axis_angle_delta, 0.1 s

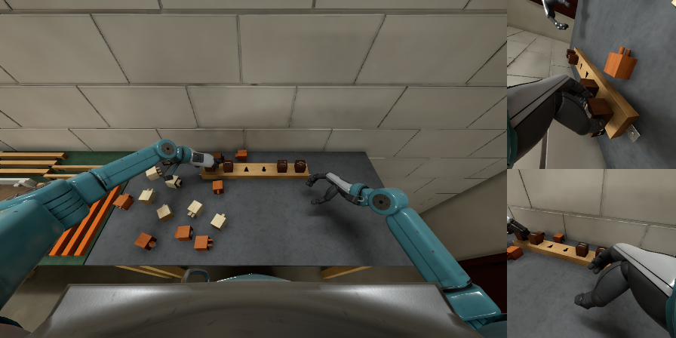R 413 -215 103, 1 62 -78, 100 0 1, 59, tips 15 10 125, 21 83 125, 4 84 125. L 572 189 64, 50 0 -86, 1 100 1, 34, tips 15 -22 124, 21 -71 125, 4 -71 125. Base. Camera 107 0 642, 61 0 -79, 0 -100 0

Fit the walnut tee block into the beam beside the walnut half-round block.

right gripper: 5.9; thumb: 0.0 0.0 0.0; index: 0.0 0.0 0.0; middle: 0.0 0.0 0.0
left position: 0.0 0.0 -0.7; gripper: 1.9; thumb: 0.2 -2.7 -0.8; index: -0.1 1.8 -0.5; middle: 0.0 1.0 -0.3
base: 0.0 0.0 0.0
